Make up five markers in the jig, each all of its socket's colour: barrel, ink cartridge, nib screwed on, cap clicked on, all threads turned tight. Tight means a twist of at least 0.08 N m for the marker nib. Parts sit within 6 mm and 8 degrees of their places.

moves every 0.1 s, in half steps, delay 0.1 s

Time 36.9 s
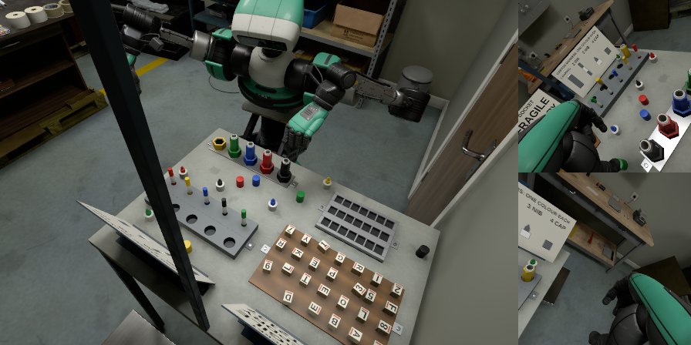C548 R412633431501600500430501429027t515517624i515576625m506544574r490540566l479539560e404617524 L534646408500600501579499561027t515483625i515424625m507457574r490460564l478460557e623637449

R539544414498514501500 L513486478498490501500t500499500r500500502l500500502
R538546416498514501500 L507496491r500500502
R537548419498514501500e540500428 Ll501500501
R537552421498514501500e544504429
R536556423498514501500e548510427
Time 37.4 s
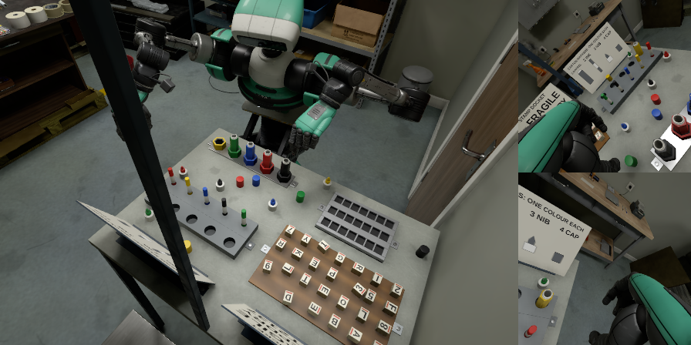C548 R422645409501600500421501438027t515517624i515576625m506544574r490540567l479539560e414616503 L535644405500600500576500565027t515482625i515424625m507457574r490460566l479460559e623637449

R534560424498516501500
R531564432498516501500
R526568442498516501500
R517560460498516501500
R509548478500512500500
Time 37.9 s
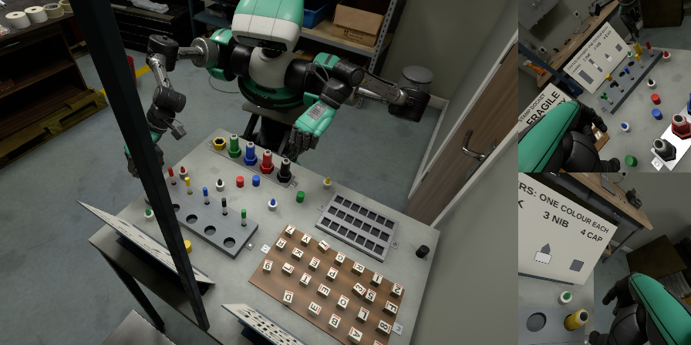C548 R430663391501600500412500452027t515517624i515576625m506544574r490540567l479539560e427623486 L536644405500600500576500565026t515482625i515424625m507457574r490460566l479460559e623637449

R504528492500508500500
R502512499
hold
hold
hold
hold
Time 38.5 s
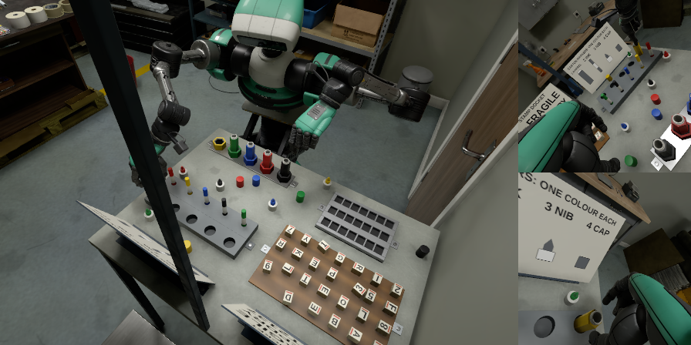C548 R430666391501600500411500454027t515517624i515576625m506544574r490540567l479539560e428625485 L535644405500600500576500565026t515482625i515424625m507457574r490460566l479460559e623637449

hold
hold
R500496500
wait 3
R499510503t500505500i500495500
R499520503
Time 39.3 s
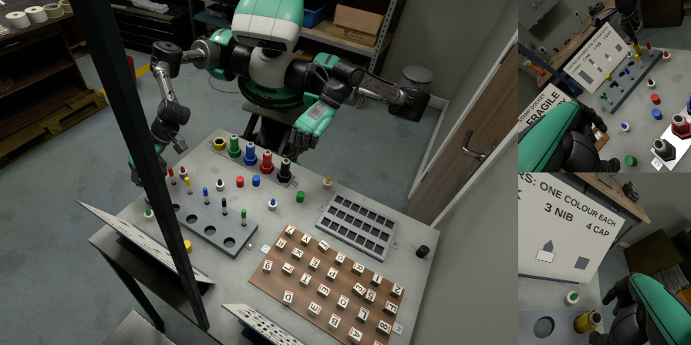C548 R430666391501600500411500454026t515518624i515575625m506544574r490540567l479539560e428625485 L536644405500600500576500565026t515482625i515424625m507457574r490460566l479460559e623637449

R498528501t500505500i500495500e495504504
R498528501t500504500i500495500
R499522503t500504500i500495500
R501516502t500504500i500495500
R500508500t500504500i500495500
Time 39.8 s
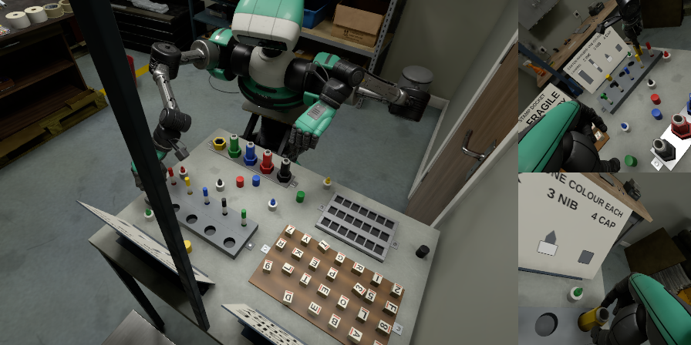C548 R430673391501600500411500454015t515525624i515567625m506543574r490540567l479539560e427627485 L536644405500600500576500565026t515482625i515424625m507457574r490460566l479460559e623637449

Rt500504500i500495500
Rt500501500i500499500 L500498500
R498498501t500505499i501495499m500500499r500500499l500501499
R498488501t501510498i502490497m500500497r500500497l500500498
R500474500t501513497i502487496l501500497
R501450502498502501500m500500497r500500497l501500497
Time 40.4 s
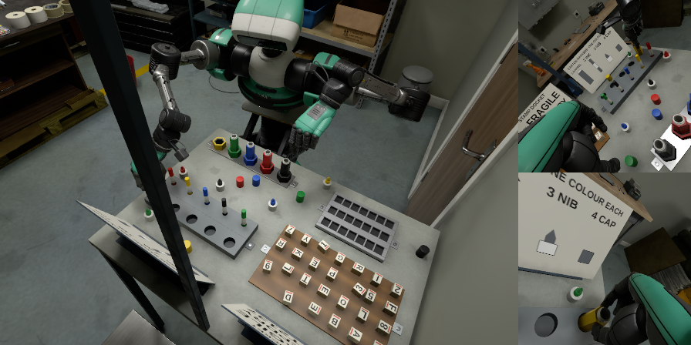C548 R429671391501600500411500454011t515527624i516564625m507544572r490540564l479539558e427626485 L535644405500600500576500565026t515482625i515424625m507457574r490460566l479460559e623637449

R503432503t501514496i502487496m500500497r500500497
R509414512500500500500m500500497r500500497l500500497
R514408522m500500497r500500497e512454515
R528414541e499452528
R539428560m500500497r500501497l500501498
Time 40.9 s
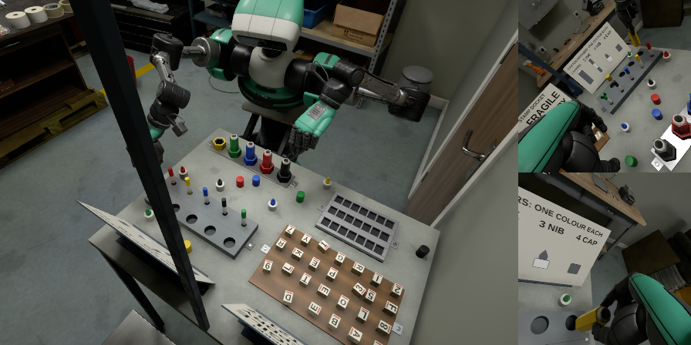C548 R433650396500600499411500454011t515528624i516564625m507544568r490540560l479539554e429617488 L535644405500600500576500565026t515482625i515424625m507457574r490460566l479460559e622637448

R549450576
R554472585m500500497r500501498l500501498
R558492590e471480542
R558504590m500501498r499501499l500501499e474480541
R558516590e482472545
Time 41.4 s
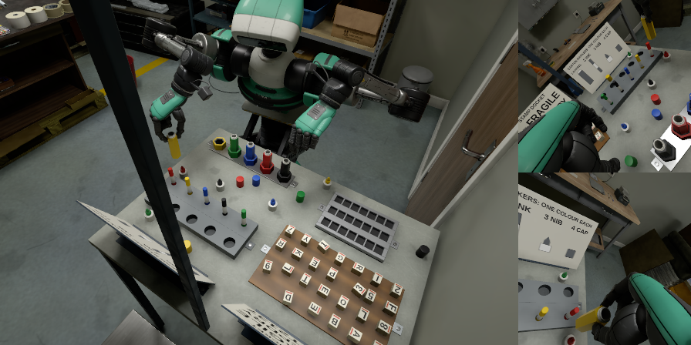C548 R447644418500600499411499454011t515528624i516564625m507544564r490541557l478541552e422610499 L535644405500600500576500565026t515482625i515424625m507457574r490460566l479460559e622637448

R557524588e486476539
R555532589t502513497r500501499l500501499e487488528
R554536585e493484528
R554542585e501476527
R553546583e501482521
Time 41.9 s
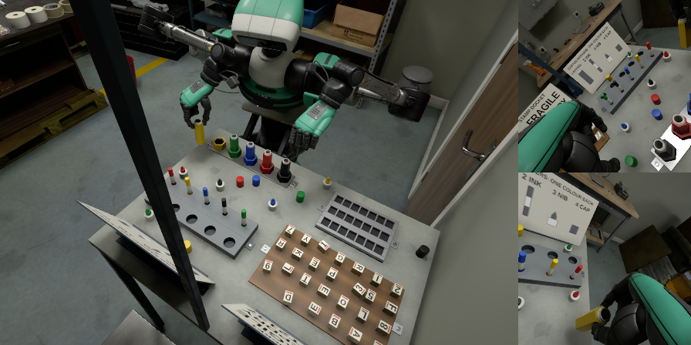C548 R461652440499600499411499454011t516528624i516564625m507545563r490542556l478542551e419605508 L535644405500600500576500565026t515482625i515424625m507457574r490460566l479460559e622637448

R549548576e503492508
R543552567502498499500e503500497
R532544548
R519532529
R509518512
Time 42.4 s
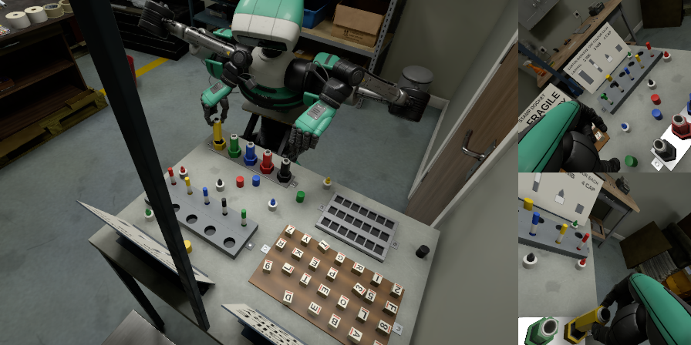C548 R470663455499600499411498454011t516528624i516564625m507545563r490542556l478542550e420604508 L535644405500600500576500565026t515482625i515424625m507457574r490460566l479460559e623637449

hold
R500502500502500499500
hold
hold
hold
R498504501500502500500
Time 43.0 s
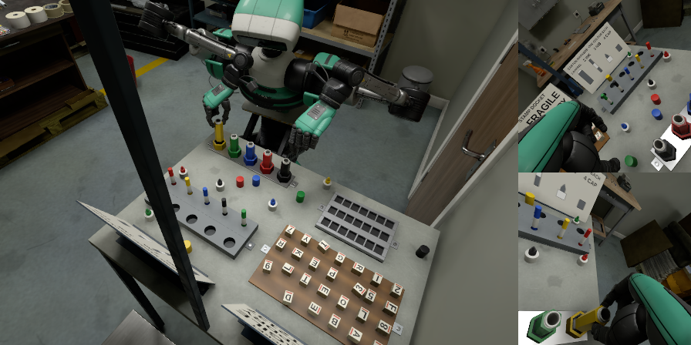C548 R470665456499600500411499454011t516528624i516564625m507545563r490542556l478542550e420604508 L535644405500600500576500565026t515482625i515424625m507457574r490460566l479460559e623637449

R496508501499504498500
R498514501
R498518501
R500526500
R501530502
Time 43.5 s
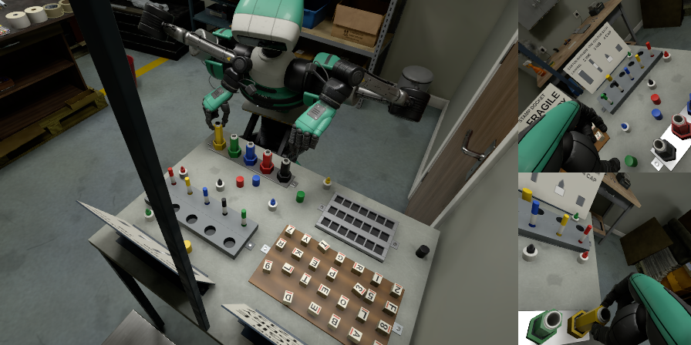C548 R470669456500600500411500455011t516528624i516564625m507545563r490542556l478542550e419606507 L535644405500600500576500565026t515482625i515424625m507457574r490460566l479460559e623637449

R501526502
R500518500
R500508500
hold
hold
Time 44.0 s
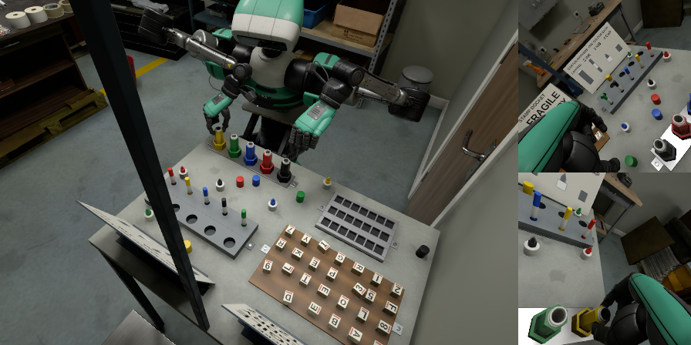C548 R470673456500600500411500455011t516528624i516564625m507545563r490542556l478542550e419607505 L535644405500600500576500565026t515482625i515424625m507457574r490460566l479460559e623637449

Rt501507498i500493498 L509490497
R500498500t499500500i500499500 L524480489
R500494500t500499500i500501500 L551478477
R500488500t500499500i501502500 L574482465
R501478502t500498500i500502500 L591490459502500499500
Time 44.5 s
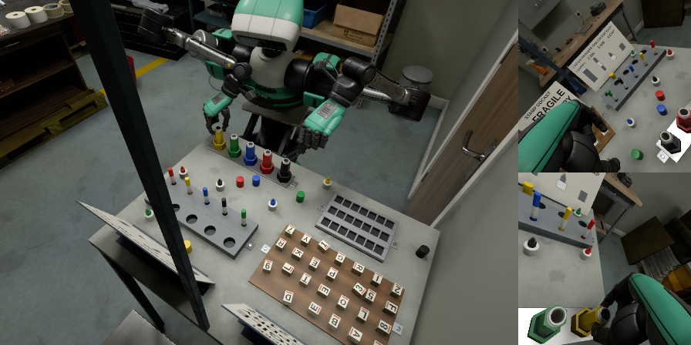C548 R470672456500600500411500455014t515526625i516566626m507545563r490542556l478542550e419607506 L545640401500600500576500565026t515482625i515424625m507457574r490460566l479460559e625638451

R502470499t500497500i500502500e504486511 L597496457
R500464489500498500500t500495500i500506500m500499504r500500503l500499503 L593504458
R498462477500494500500i500506500m500500506r500499504 L584512461
R497468450500490500500m500500506r500497504l501498506 L560520472
R496474425500488500500i499502500m500500506r500499505l501499503 L534520483
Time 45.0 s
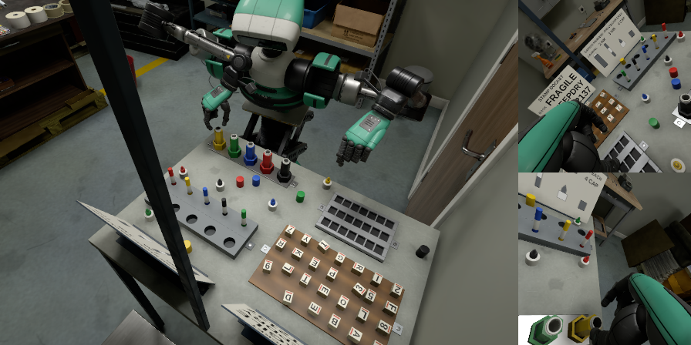C548 R470663450500600500412500452022t515521625i516572626m507544569r490541560l478540554e420605507 L568642391500600501576500565026t515482625i515424625m507457574r490460566l479460559e629643457

R496482406500488500500m500499505r500499505l501498503 L514514493
R496486400498488501500r500500504l501499503e527506463
R494490396498488501500e533506461 L500500500
R494494396498490501500r500500502
R496500395498490501500r500500501l500500501
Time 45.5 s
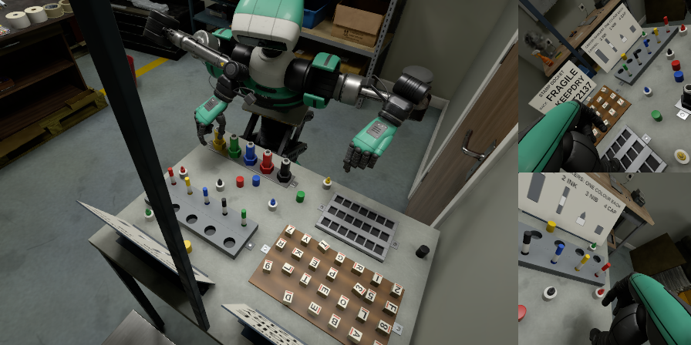C548 R469660421500600501418501442023t515521625i515573626m507543574r490540566l479539559e427607497 L570644390500600501576499565026t515482625i515424625m507457574r490460566l479460559e630643458

R496502395498488501500
R496504395498488501500e541522455
R495506398498488501500e548522455
R497510403498488501500
R497516414498488501500
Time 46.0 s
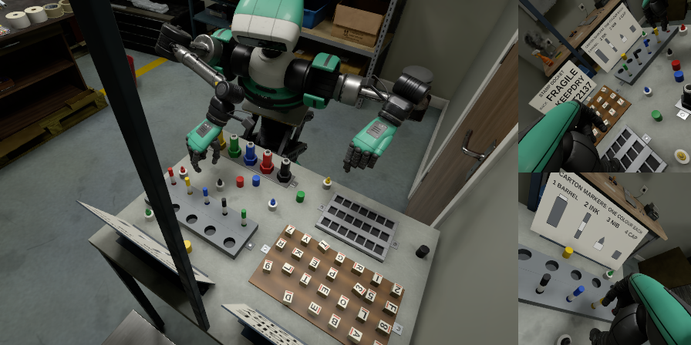C548 R468661397500600501425501434023t515521625i515573626m507543574r490540566l479539559e439614484 L569644390500600501576499565026t515482625i515424625m507457574r490460566l479460559e630644458

R499522437496490501500
R499522462496492501500
R500512483
hold
R500500500
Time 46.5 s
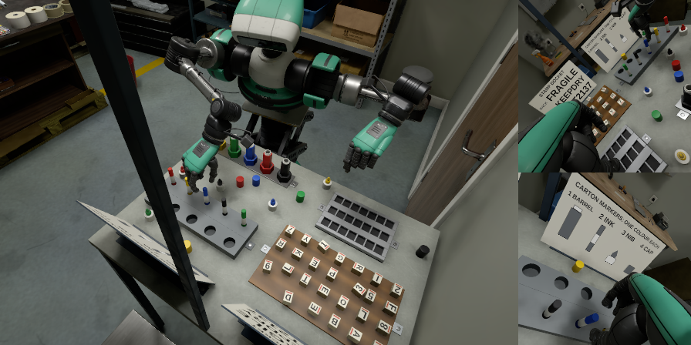C548 R468664387500600500428500430023t515521625i515573626m507543574r490540566l479539559e443619480 L569644390500600501576499565026t515482625i515424625m507457574r490460566l479460559e630644458

hold
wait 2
R500504500t500505500i500494500
R500508500499498498500
R500512500t500505500i500494500
R500512500t499505500i500494500
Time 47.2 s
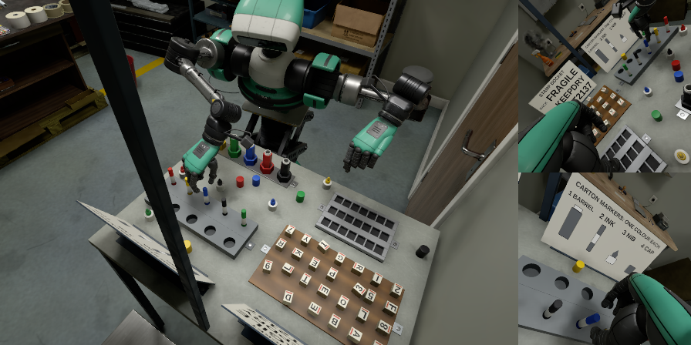C548 R468666387500600500429500430016t515525625i515568626m507543574r490540566l479539559e442620480 L569644389500600501576499565026t515482625i515424625m507457574r490460566l479460559e630644458

R500514500i500494500
R500512500t500505500i501494500
R501510502t500505500i501494500
Rt501505500i501494500
R500502500t500505500i500494500
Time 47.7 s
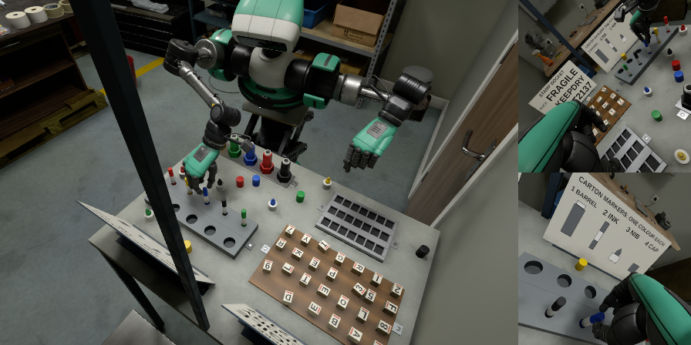C548 R468669387500600500429500430005t515532625i516559626m507543574r490540566l479539559e442621479 L569644389500600501576499565026t515482625i515424625m507457574r490460566l479460559e630644458

Rt500501500
Rt500505498i501494498r500500499
Rt501509497i502491496m500500497r500500497l500501498
Rt501513496i502489495l501500497
R499498503m500500497r500500497l501501497
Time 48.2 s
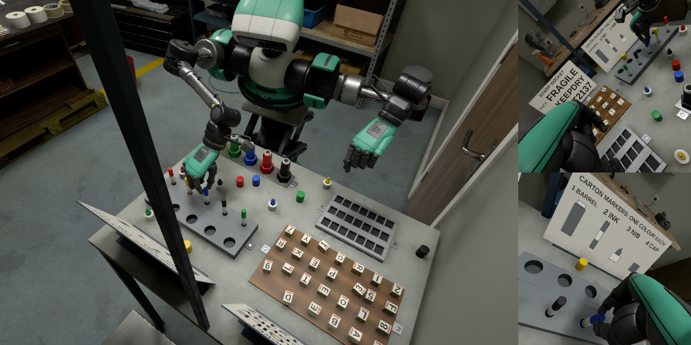C548 R468669387500600500429500430002t515533624i516556626m507543572r490540564l479539558e442621479 L569644389500600501576499565026t515482625i515424625m507457574r490460566l479460559e630644458

R499488503m500500497r500500497l501501498
R500476500i502489496m500500497r500500497l500500498
R500458500m500500497r500500497l500500498e511482502
R504442505e513472508
R514434521m500500497r500501497l500501498
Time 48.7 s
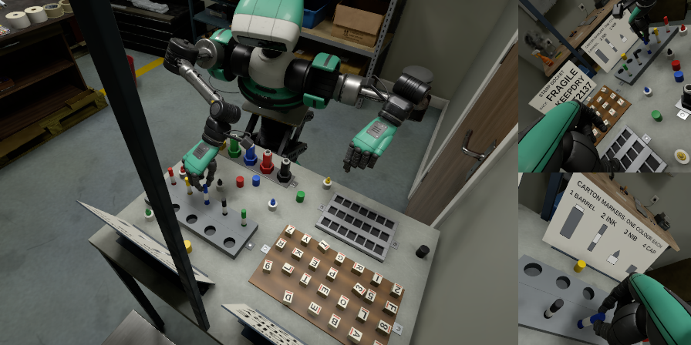C548 R467663387501600500429500430002t515533624i516556625m507544568r490540560l479540554e443617480 L569644389500600501576499565026t515482625i515424625m507457574r490460566l479460559e630643458

R526436542
R536442559t502512496m500500497l500501498
R545452571
R551462577m500501498r500501499e492462531
R553468581e496464529
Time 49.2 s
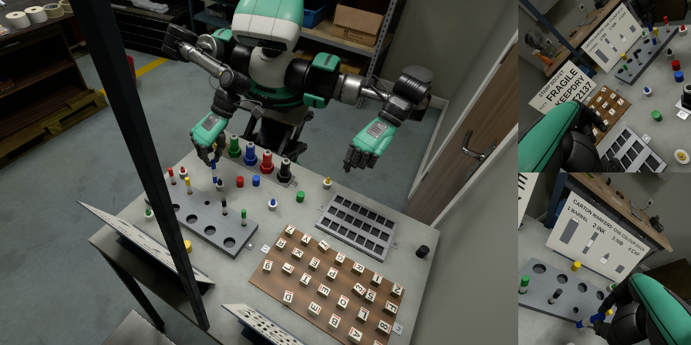C548 R476648401500600499429500430001t515534624i516557625m507544564r490541557l478541552e441608487 L569644390500600501576499565026t515482625i515424625m507457574r490460566l479460559e630643458

R554474585e497468527
R554480585r499501499l500501499e498472524
R554484585e504472522
R554490585
R550496580
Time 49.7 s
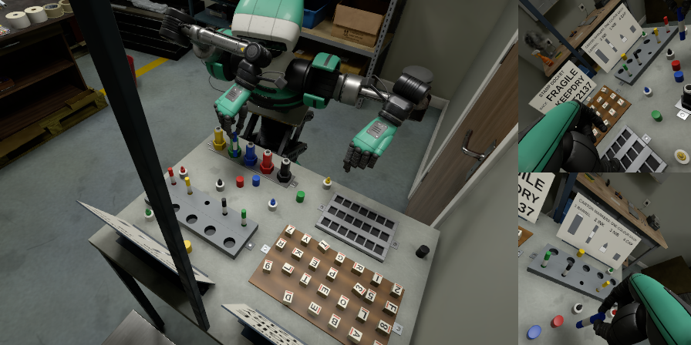C548 R490643423500600499429499430002t515534624i516557625m507545563r490542556l478542551e441600494 L569644390500600501576499565026t515482625i515424625m507457574r490460566l479460559e630643458

R547504570
R533512552
R520516533
R509512514
hold
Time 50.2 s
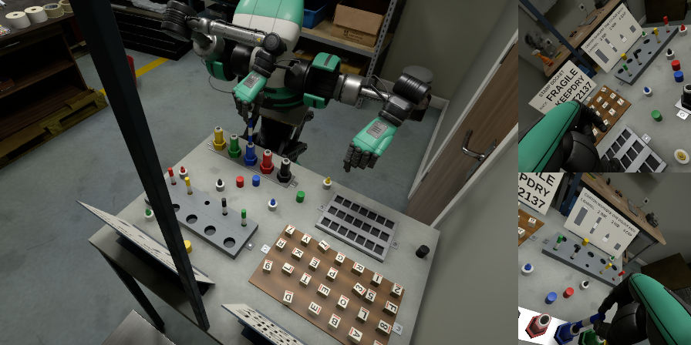C548 R499645437499600499429499430002t515534624i516557625m507545563r490542556l478542551e442599495 L569644390500600501576499565026t515482625i515424625m507457574r490460566l479460559e630643458

hold
hold
R500504500503500501500
R500510500e506498500
R500516500
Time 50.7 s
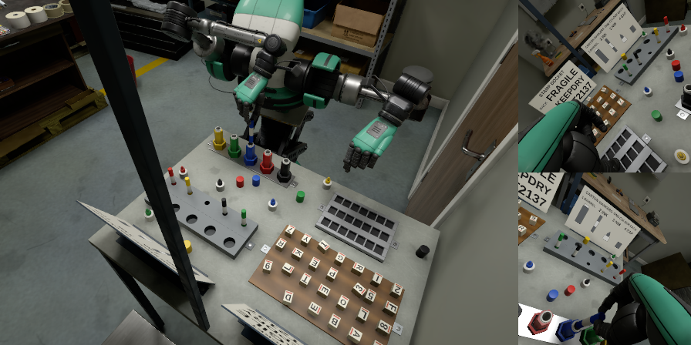C548 R499646437499600501429500430002t515534624i516557625m507545563r490542556l478542551e442599494 L569644390500600501576499565026t515482625i515424625m507457574r490460566l479460559e630644458

R500518500
R500528500
R498542501
R501554502
R500560500
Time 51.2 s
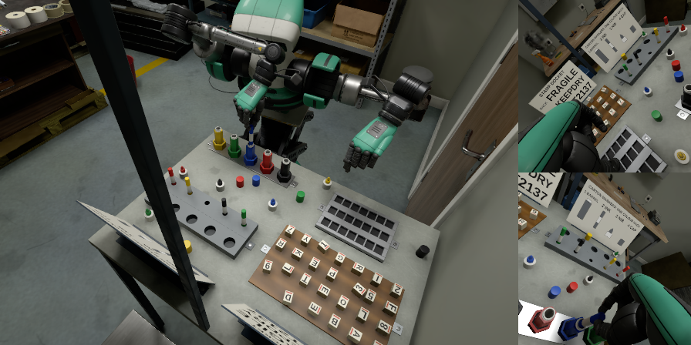C548 R499654437499600501429500430002t515534624i516557625m507545563r490542556l478542551e441602492 L569644390500600501576499565026t515482625i515424625m507457574r490460566l479460559e630644458

R500558500e502512487
R500550500
R501534502
R501520502
R498506501
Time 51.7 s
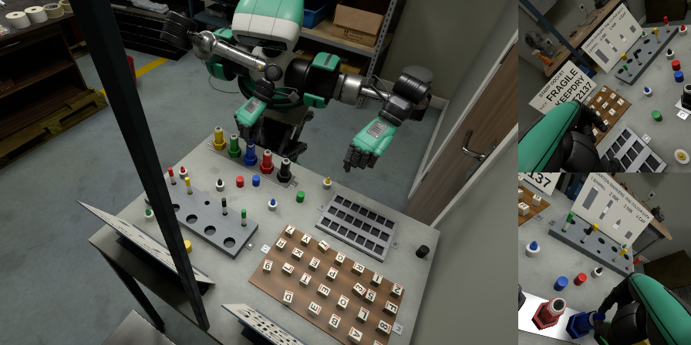C548 R499667437499600501429500430002t515534624i516557625m507545563r490542556l478542551e441604490 L569644390500600501576499565026t515482625i515424625m507457574r490460566l479460559e630643458

hold
hold
hold
Rt501506498i501494498 L502492489
R500498500t500501500i500499500 L504486475
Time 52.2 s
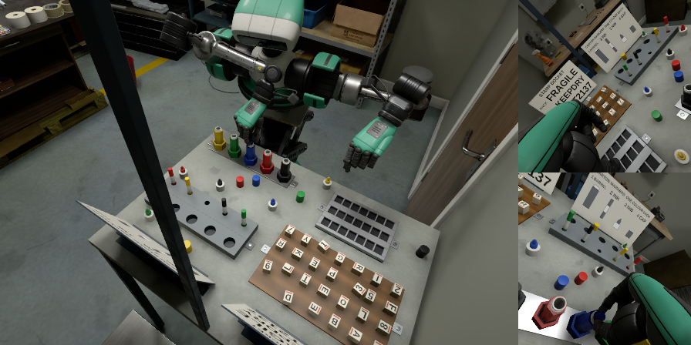C548 R499667437499600501429500430002t515533624i516556625m507545563r490542556l478542551e441604490 L570643389500600501576500565026t515482625i515424625m507457574r490460566l479460559e630643457

R500494500t500499500i500501500 L506486451
R500490500t500499500i500502500 L508490429
R500480500t500498500i500502500 L509498418
R499474496500498500500t500497500i499503500 L510506422
R494470479500490500500t500492500i499509500m500500502r500500503l500498503 L509510442
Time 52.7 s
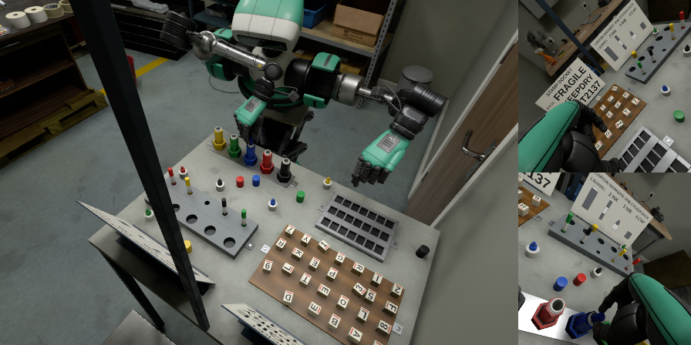C548 R499664436499600501429500429007t515530624i516560626m507545563r490542556l478542551e441604491 L572642371500600502576499565026t515482625i515424625m507457574r490460566l479460559e622638448

R486472456500484500500t500494500i499509500m500499507r500499504l500499503 L504512464
R479478431500480500500m499500505r501497504l501498505 L502510482
R473486414500478500500m499500503r500499505l501500503e493516492
R470492405500478500500m500500502r500500504l500500503e497520486 Le504494505
R469494401497478499500m500500502r500501503l500500502e501524480
